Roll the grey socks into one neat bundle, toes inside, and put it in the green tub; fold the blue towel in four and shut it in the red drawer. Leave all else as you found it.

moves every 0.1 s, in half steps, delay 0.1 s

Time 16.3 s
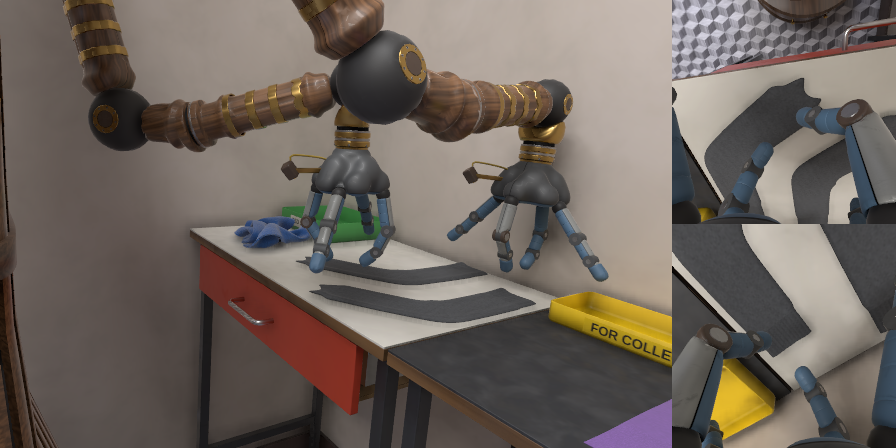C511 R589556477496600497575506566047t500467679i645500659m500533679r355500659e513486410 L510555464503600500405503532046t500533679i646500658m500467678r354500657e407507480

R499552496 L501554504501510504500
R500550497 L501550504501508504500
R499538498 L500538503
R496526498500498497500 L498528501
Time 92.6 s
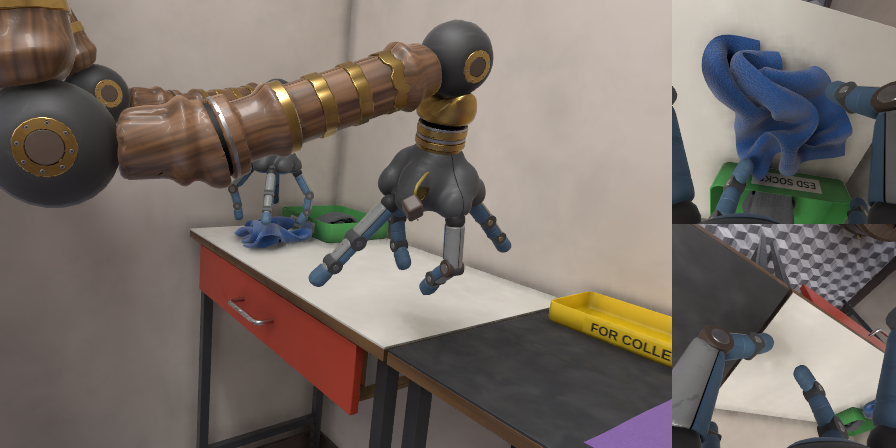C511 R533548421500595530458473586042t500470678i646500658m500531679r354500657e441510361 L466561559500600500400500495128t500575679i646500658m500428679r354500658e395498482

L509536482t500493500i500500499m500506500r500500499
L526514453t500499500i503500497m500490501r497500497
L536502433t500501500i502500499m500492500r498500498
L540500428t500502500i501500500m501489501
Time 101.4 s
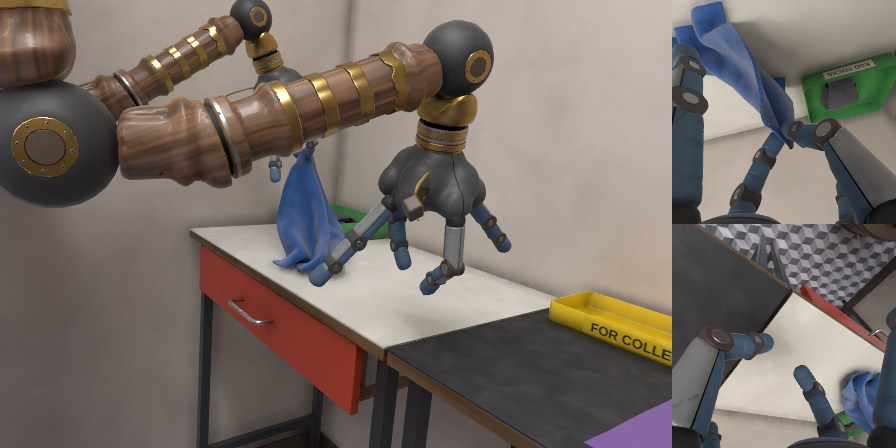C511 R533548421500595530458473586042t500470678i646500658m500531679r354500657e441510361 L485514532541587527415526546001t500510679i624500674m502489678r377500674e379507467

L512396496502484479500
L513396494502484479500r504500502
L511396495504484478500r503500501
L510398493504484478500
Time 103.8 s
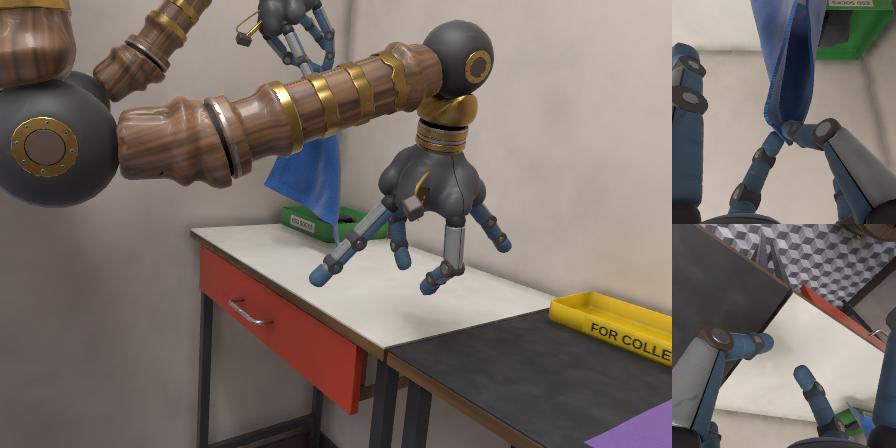C511 R533548421500595530458473586042t500470678i646500658m500531679r354500657e441510361 L491474530557571541418550528001t500510679i624500674m502489679r384500677e391503468

L497574500496500505500
L496574498496500505500
L497572500496500505500
L498572501496500505500
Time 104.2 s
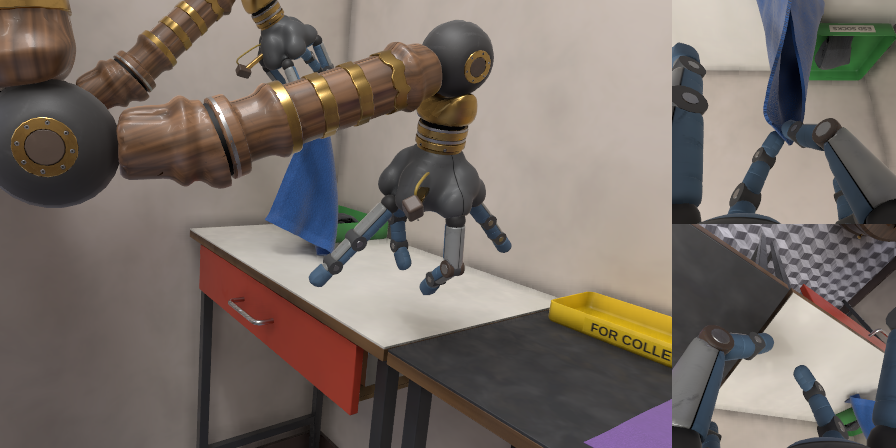C511 R533548421500595530458473586042t500470678i646500658m500531679r354500657e441510361 L491491530554575538416547527001t500510679i624500674m502489679r384500677e383506466

L498570504496500505500
L495560513496500505500
L493552525495500506500
L491544540495500506500
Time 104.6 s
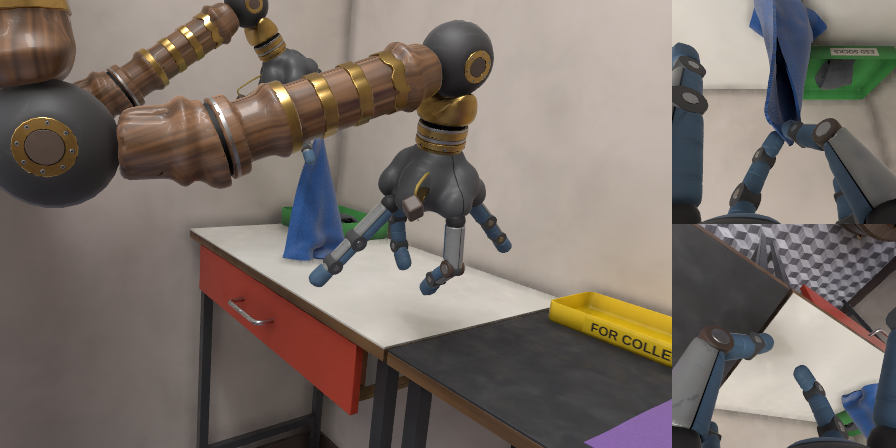C511 R533548421500595530458473586042t500470678i646500658m500531679r354500657e441510361 L491507532550578536414544525001t500510679i624500674m502489678r384500677e378508464

L489536551495500506500
L489532554494500509500
L488530557494500509500
L489532554495500506500
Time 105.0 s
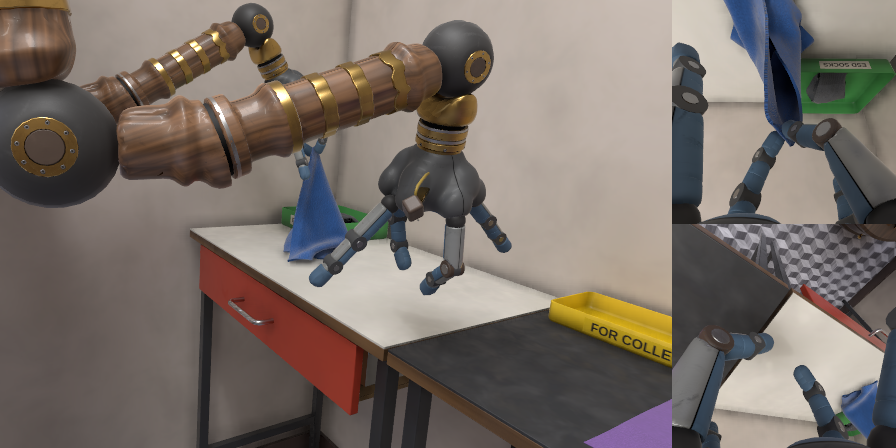C511 R533548421500595530458473586042t500470678i646500658m500531679r354500657e441510361 L489516542546583533411540523001t500510679i624500674m502489678r384500677e380506468

L488536552495500506500
L489536551496500508500
L489538551496500508500
L491538550494500509500
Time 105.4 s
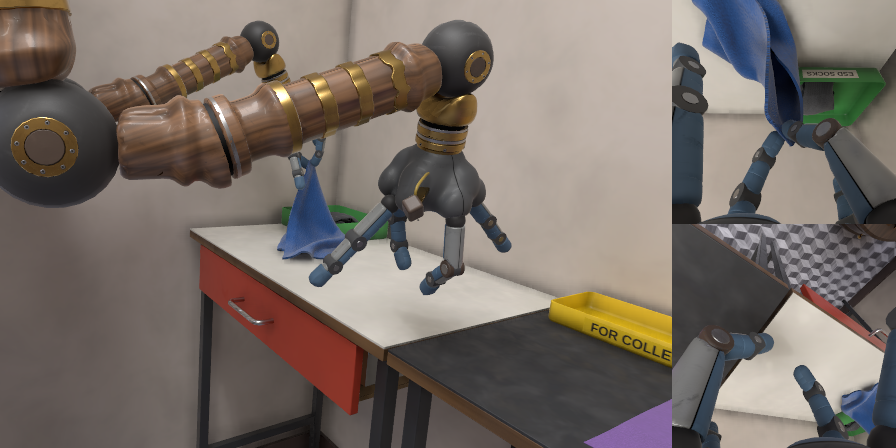C511 R533548421500595530458473586042t500470678i646500658m500531679r354500657e441510361 L487525554541587529409535522001t500510679i624500674m502490678r384500677e384504473

L491538550494498509500
L491538550496498508500
L489536547496500508500e528484522
L493520529
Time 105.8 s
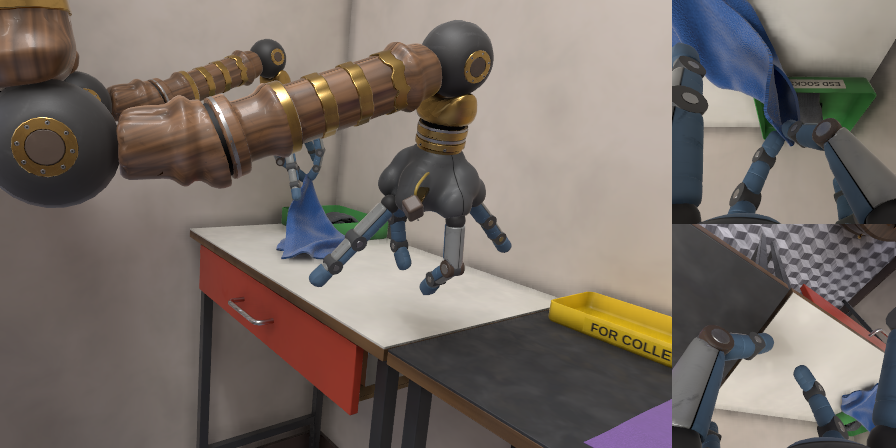C511 R533548421500595530458473586042t500470678i646500658m500531679r354500657e441510361 L485534565535590525407530520001t500510679i624500674m502490678r384500677e389501479

hold
hold
hold
hold
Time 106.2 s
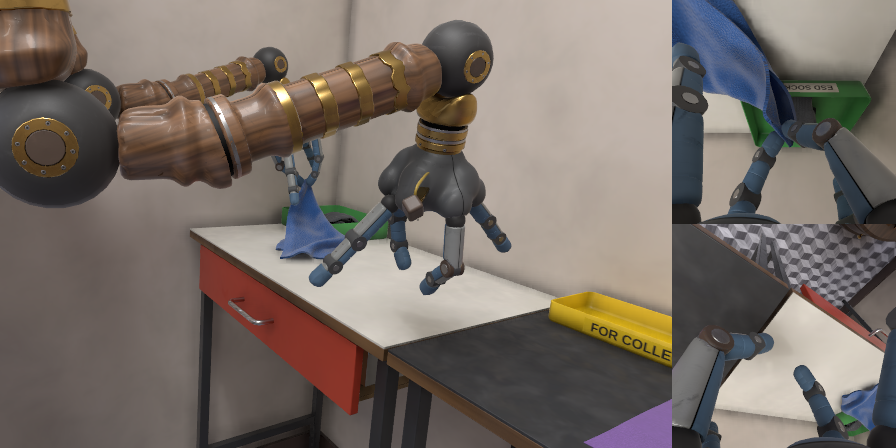C511 R533548421500595530458473586042t500470678i646500658m500531679r354500657e440510361 L485537569533591523406529520001t500510679i624500674m502490678r384500677e391500480

hold
hold
L500498497
hold
hold
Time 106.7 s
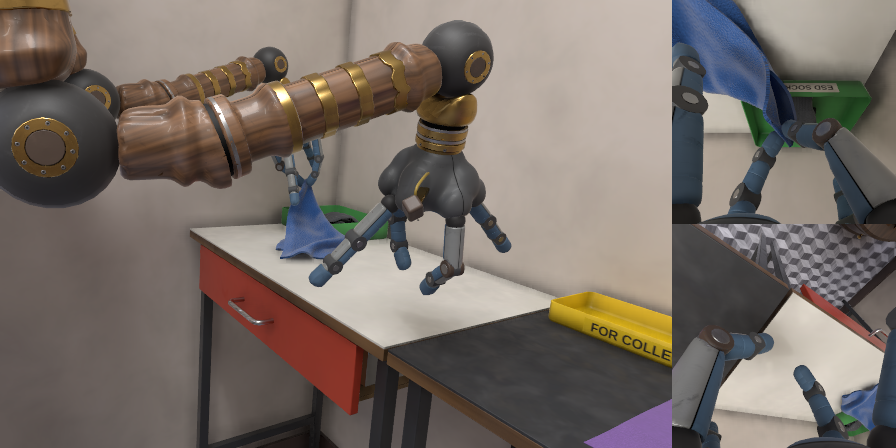C511 R533548421500595530458473586042t500470678i646500658m500531679r354500657e441510361 L485537569533591524406529520001t500510679i624500674m502490678r384500677e391500480

L497498500
hold
R490496517498506501500t500494501m500505500
R473494548496518505500t500488501m500511500
R457492574493530507500t500487500m500513500
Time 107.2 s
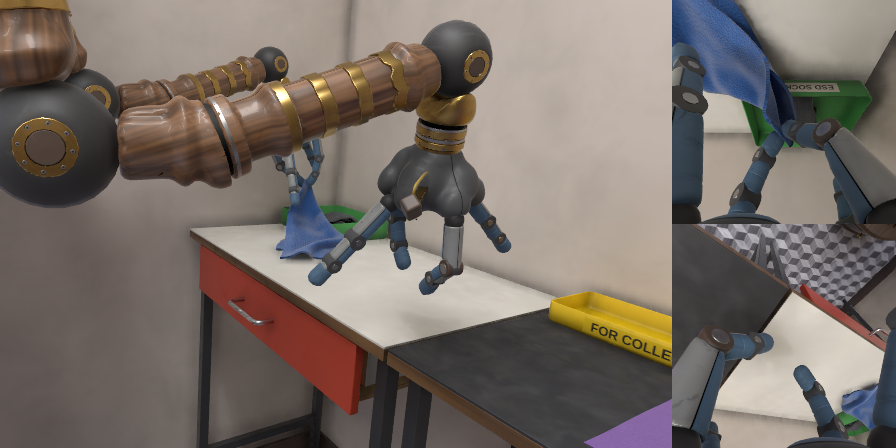C511 R532548422500596529459473587044t500468679i646500658m500532679r354500657e440510361 L485537569533591524406529520001t500510679i624500674m502490678r384500677e391500480

R446492591491540509500
R442494602491542509500
R442496606491540509500
R442498606493536507500
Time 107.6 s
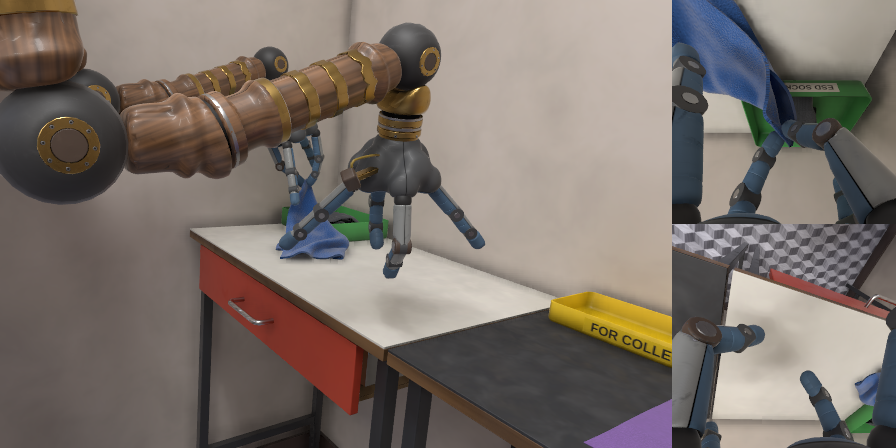C511 R522547441501597523487477596069t500456679i646500658m500544679r354500657e441510366 L485537569533591524406529520001t500510679i624500674m502490678r384500677e391500480

R440500606493534505500
R440502606493534505500
R440502606495534503500
R440504606495534503500
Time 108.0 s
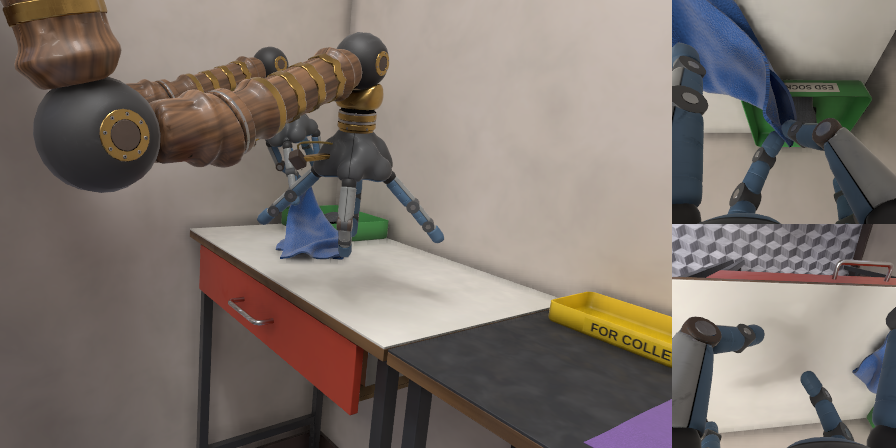C511 R509547465502599516515484597070t500456679i646500658m500545679r354500657e446507374 L485537569533591524406529520001t500510679i624500674m502490678r384500677e391500480

R441508604496534505500
R441510604496534505500
R441512604495536503500
R442516602494540502500
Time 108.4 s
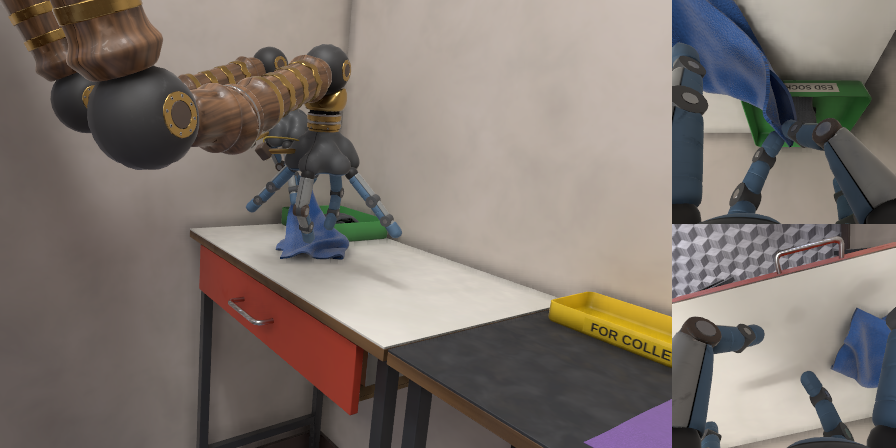C511 R496549489503599510541489591070t500456679i646500658m500545679r354500657e452502388 L485537569533591524406529520001t500510679i624500674m502490678r384500677e391500480

R445520597494544502500
R450524586497536502500
R458526573498520501500
R471520549
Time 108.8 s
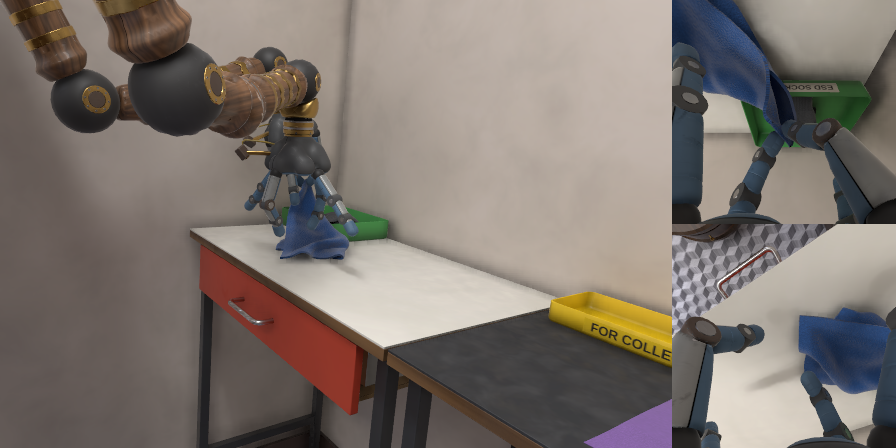C511 R484554510504600503567495574070t500456679i646500658m500545679r354500657e453493407 L485537569533591524406529520001t500510679i624500674m502490678r384500677e391500480

R489508520
hold
hold
R500498497503500500500
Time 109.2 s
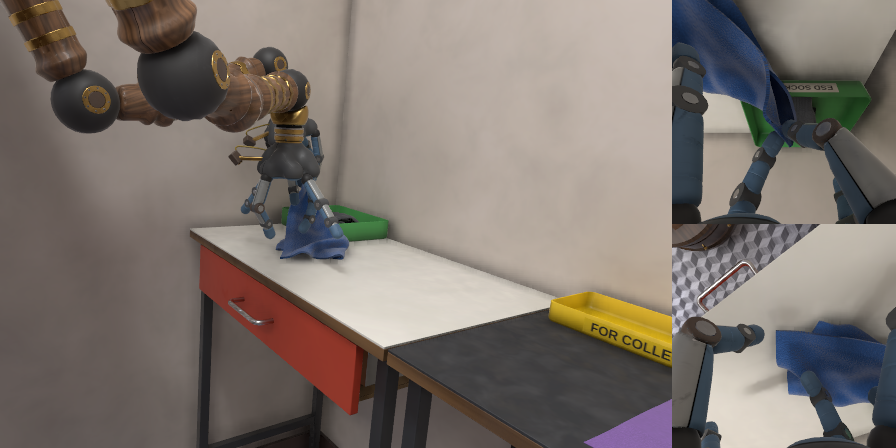C511 R480557517504600503569495572070t500456679i646500658m500545679r354500657e453490413 L485537569533591524406529520001t500510679i624500674m502490678r384500677e391500480

hold
R499512498500502500500t500505500m500494499
R499534496500504500500
R499546496500504500500m500494500
